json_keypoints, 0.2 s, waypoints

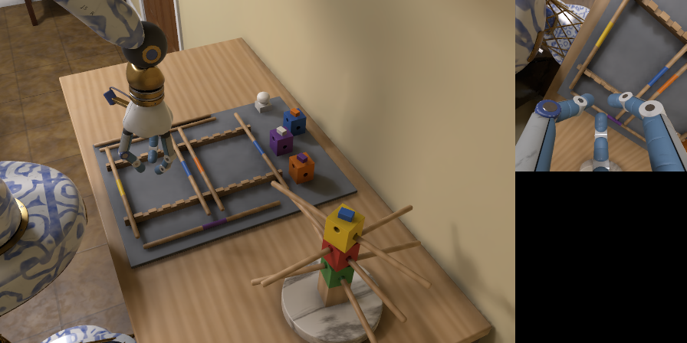R 371 45 145, -11 -1 -99, 99 9 -11, 22, tips 0 -19 146, 16 9 146, -17 10 147. Base. Camera 272 -706 807, 29 67 -68, 92 -40 0
{"arm": {"points": [384.4, 45.9, 264.7, 350.4, 43.3, 147.7, 392.0, 47.2, 143.1], "thumb": [0.0, -19.0, 146.4], "index": [16.2, 9.3, 146.2], "middle": [-16.9, 9.7, 147.0]}, "base": [0.0, 0.0, 0.000]}

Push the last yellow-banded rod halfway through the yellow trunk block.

{"arm": {"points": [352.5, 89.6, 229.2, 316.4, 89.1, 112.9, 358.1, 90.8, 107.5], "index": [16.1, 9.1, 146.2], "middle": [-16.7, 10.3, 147.0]}, "base": [0.1, -0.2, 0.000]}
